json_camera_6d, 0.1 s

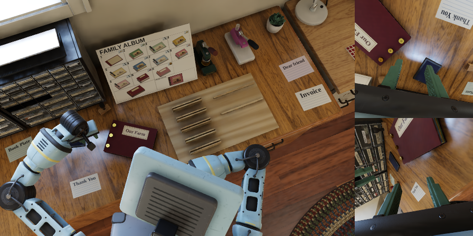R -145 213 1303, -67 -18 72, 54 55 64, 50. L -365 85 1314, 1 33 94, -92 37 -12, 45. Base. Camera 1435, 0 -32 -95
{"right": {"position": [-0.145, 0.213, 1.303], "rotation": [0.505, -0.818, 0.274, 0.539, 0.547, 0.641], "gripper": 0.050}, "left": {"position": [-0.365, 0.085, 1.314], "rotation": [0.387, 0.870, -0.305, -0.922, 0.368, -0.120], "gripper": 0.045}, "base": [0.000, 0.000, 0.000]}

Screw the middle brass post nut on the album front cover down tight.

{"right": {"position": [-0.144, 0.213, 1.299], "rotation": [0.505, -0.818, 0.275, 0.539, 0.548, 0.640], "gripper": 0.050}, "left": {"position": [-0.365, 0.085, 1.314], "rotation": [0.387, 0.870, -0.305, -0.922, 0.368, -0.120], "gripper": 0.045}, "base": [0.000, 0.000, 0.000]}
